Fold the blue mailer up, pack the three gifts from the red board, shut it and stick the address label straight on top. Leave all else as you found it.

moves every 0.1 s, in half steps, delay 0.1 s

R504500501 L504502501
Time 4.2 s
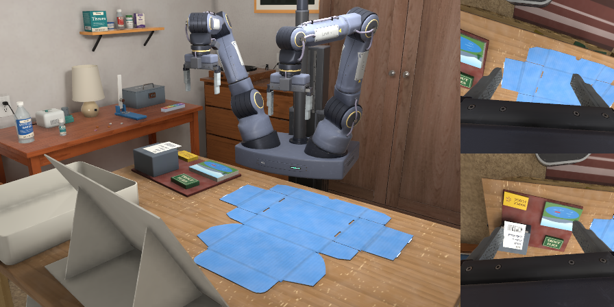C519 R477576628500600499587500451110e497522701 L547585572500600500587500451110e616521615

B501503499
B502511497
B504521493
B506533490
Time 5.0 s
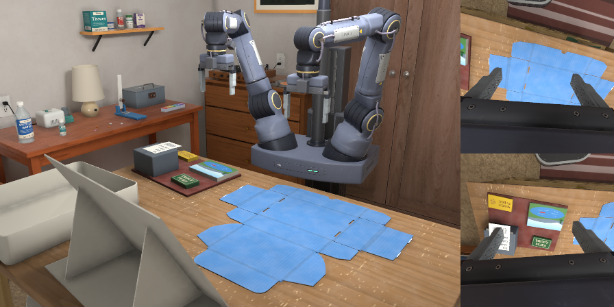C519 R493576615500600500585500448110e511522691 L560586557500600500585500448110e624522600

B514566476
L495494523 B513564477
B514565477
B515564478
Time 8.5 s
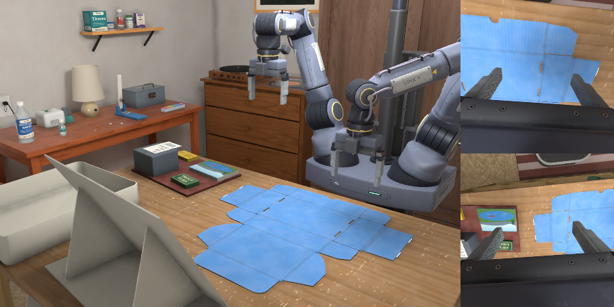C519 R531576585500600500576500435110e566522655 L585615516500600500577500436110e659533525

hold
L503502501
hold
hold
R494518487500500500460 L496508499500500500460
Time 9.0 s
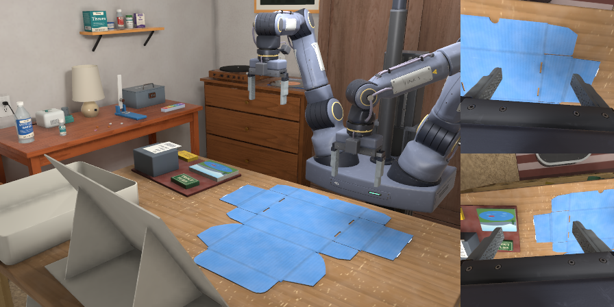C519 R531576585500600500576500435110e566522655 L585615516500600500577500436110e659533525

R484536472500500500460 L490514497
R474556454500500500460 L485520494
R466568444 L483524493
R464576438 L480528492
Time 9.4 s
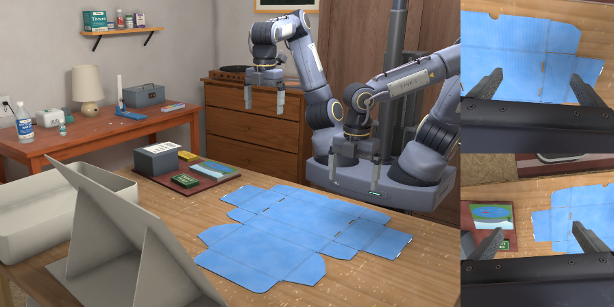C519 R527584578500600500576500436110e561523650 L582618515500600500577500436101e656534523

R464574438 L480526492
R467572439 L480526492
R466574438498500501460 L480526492
R464576438500500500460 L478526493
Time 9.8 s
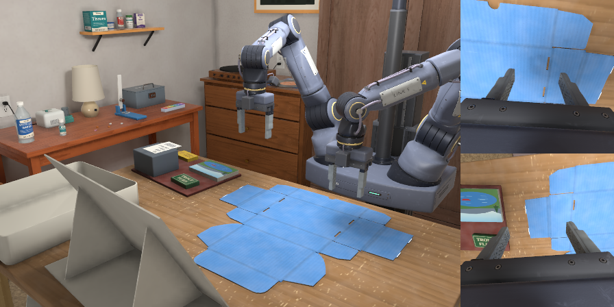C519 R519599565500600500576500435083e550526637 L578623513500600500577500436070e651537521

R464576436501500502460 L479526494
R464572438499500503460 L480526492
R466574436498500501460 L480526492
R464574438498500501460 L480528492
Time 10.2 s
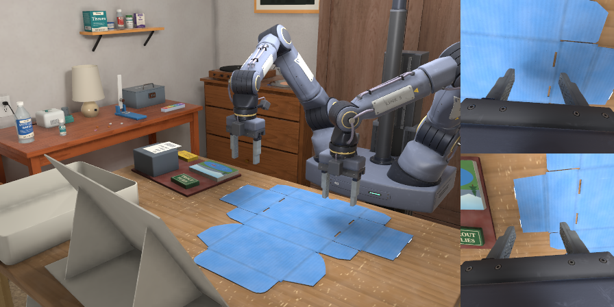C519 R512615551500600500576500435070e541534623 L573629511500600500577500436070e646541518

R464574438 L478526493
R464572438 L480526492
R465572440 L481524494
R473560452500500500460 L485522494
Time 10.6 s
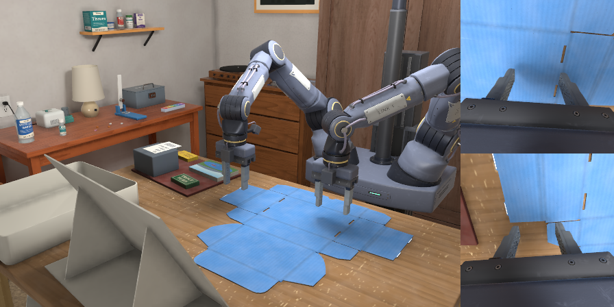C519 R504630538500600500576500436049e533546608 L569634509500600500577500436070e641544516

R483540468500500500460 L489516498
R492520484499500503473 L496508499
hold
hold
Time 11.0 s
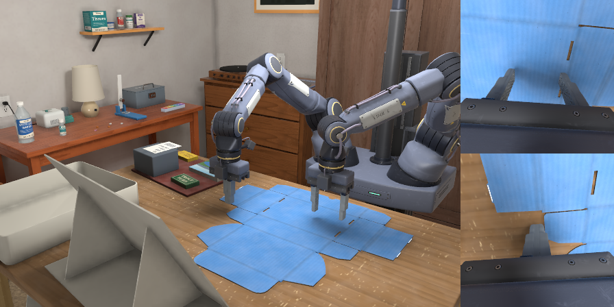C519 R500638531500600500576500435000e531554599 L566636509500600500577500436070e638547516

hold
hold
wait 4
R501514502 L502516499
R499528503499498498500 L502532499
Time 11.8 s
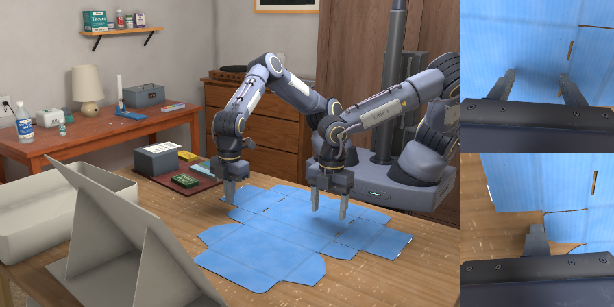C519 R500638531499600500576500435000e531554600 L566637509500600500577500436070e638547515

R499532503 L502536499
R498524501500500500500 L503530501
R501514502 L503524501e499512490
R503510501 L503522501
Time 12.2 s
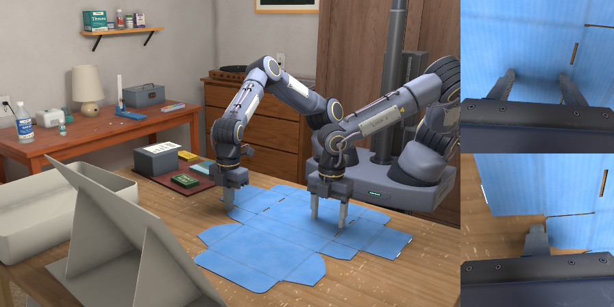C519 R500643532500600500577500436000e529557599 L566642508500600500577500436070e636549514

L503522501502500499500
hold
hold
R504506499
R507502496
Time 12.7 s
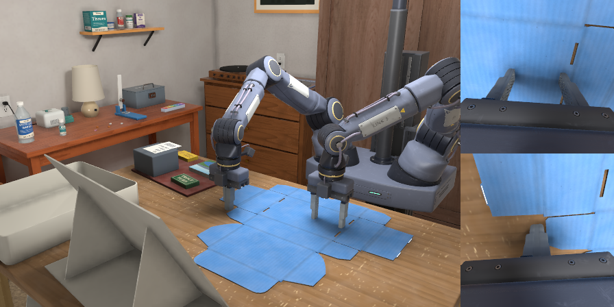C519 R500643532500600500577500436000e529557598 L566642508500600500577500436070e636550513

R510502492
R512502492
R509500495
R507498496
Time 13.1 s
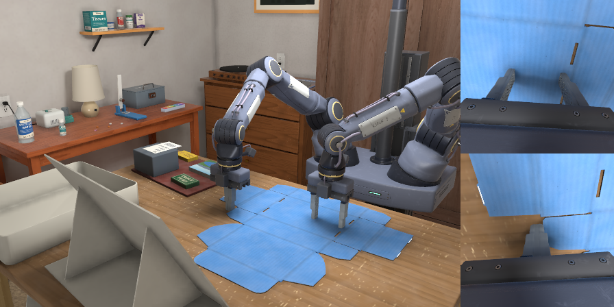C519 R501643531500600500577500436000e530557597 L566642508500600500577500436070e636550513

R507494496
R507488496
R507484496
R509480495
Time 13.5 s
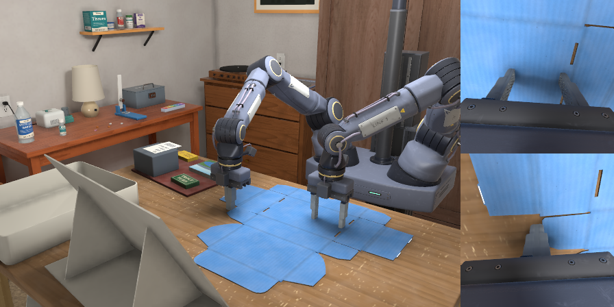C519 R501642531499600501577501436000e530557597 L566642508500600500577500436070e636550513

R510474492
R514470491e504490505
R520464485
R527460480
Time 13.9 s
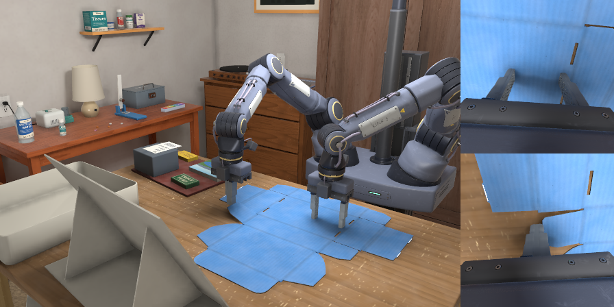C519 R502637530499600501577501436000e531555598 L566642508500600500577500436070e636550513

R535460473
R543468466
R552480459
R557496455
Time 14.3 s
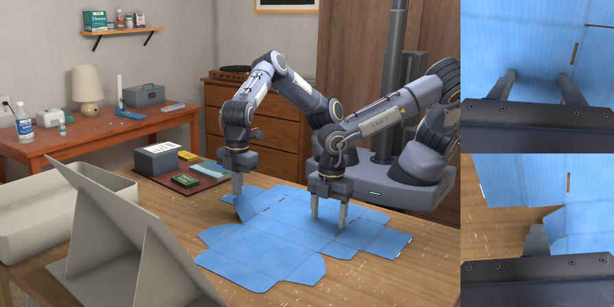C519 R507628526499600500577501436000e534552596 L566642508500600500577500436070e636550513

R553506457
R551518457
R546530461
R540538468
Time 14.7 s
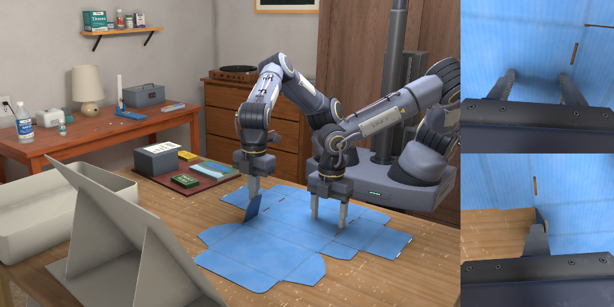C519 R518629516500600500577500436000e539554590 L566642508500600500577500436070e636550513

R530544477
R522546484
R512536492
R508524499
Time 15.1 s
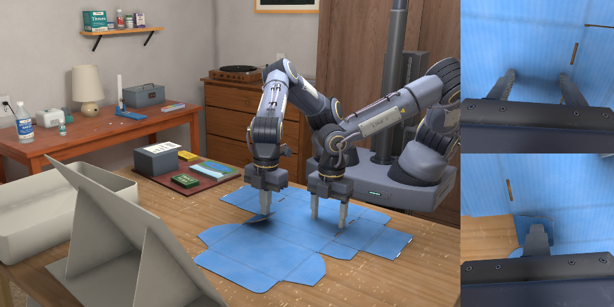C519 R525637511500600500577500436000e541558584 L566642508500600500577500436070e636550513

R512502517
R519484536
R525472561
R529472579e497436573
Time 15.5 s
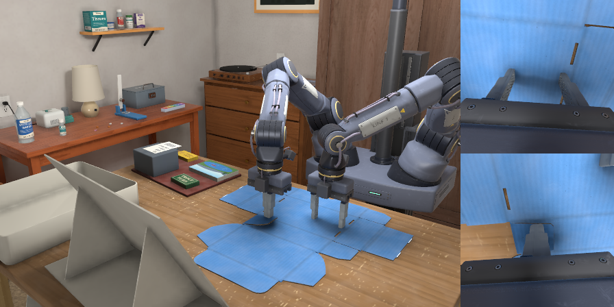C519 R527638514500600500577500436000e541555587 L566642508500600500577500436070e636550513

R521482594
R512496597
R507504603
R507508603
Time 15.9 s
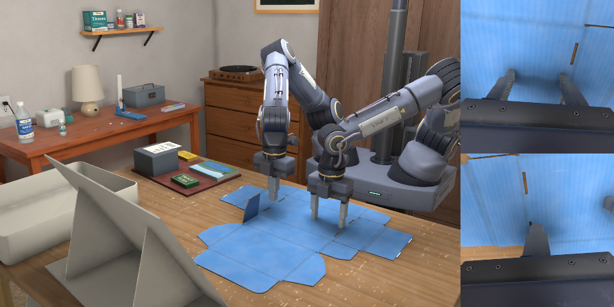C519 R532634532500600500577500436000e540543602 L566642508500600500577500436070e636550513

R506508604
R507508601
R505512602
R501516597
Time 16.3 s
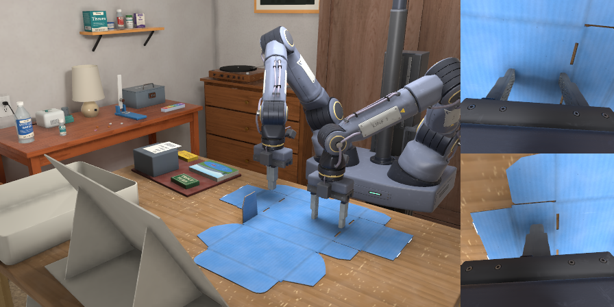C519 R533636553500600500577500436000e542534618 L566642508500600500577500436070e636550513

R496520575
R494522551
R494524525
R496522508
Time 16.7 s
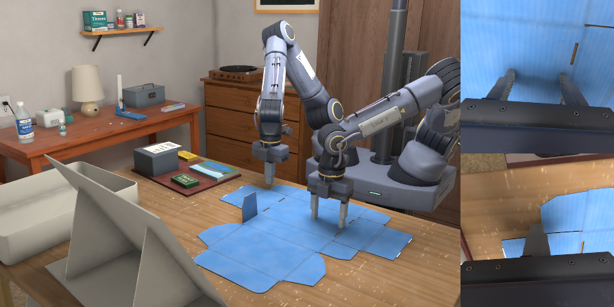C519 R532639569500600500577500436000e544531628 L566642508500600500577500436070e636550513

R502520499
R502514499
R502510499
hold
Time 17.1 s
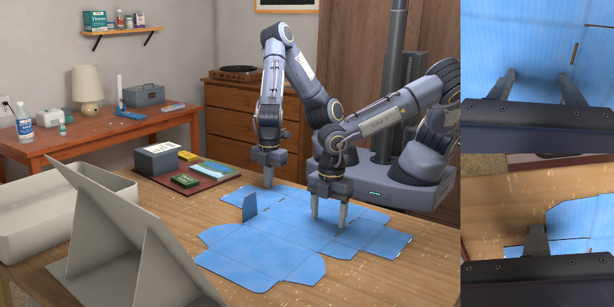C519 R532643570500600500577500436000e542532626 L566642508500600500577500436070e636550513

hold
R506502498
R509502497
R513502494
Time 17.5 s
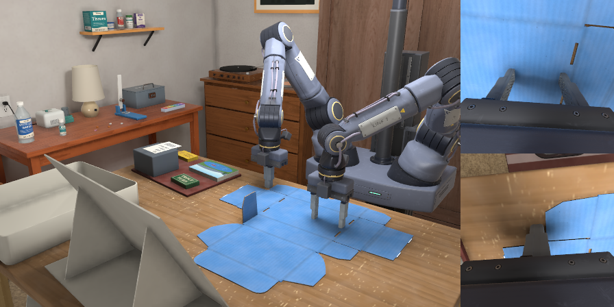C519 R532643570500600500577500436000e542532626 L566642508500600500577500436070e636550513

R512500492
hold
R507498496
R507494496
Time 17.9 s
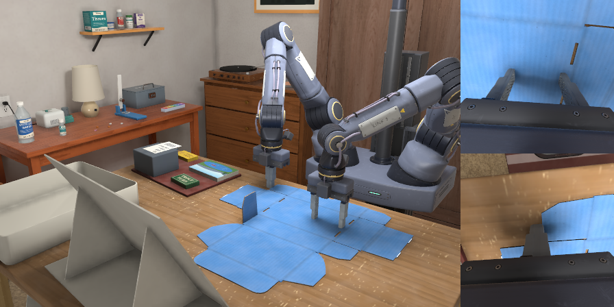C519 R533643569500600501577501436000e543532625 L566642508500600500577500436070e636550513

R507490496
R507486496
R508482493
R510476492
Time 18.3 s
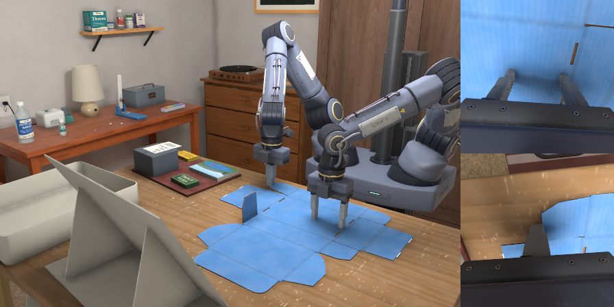C519 R534640569499600501577501436000e544531626 L566642508500600500577500436070e636550513

R513472489
R518466485
R525462479
R535462471
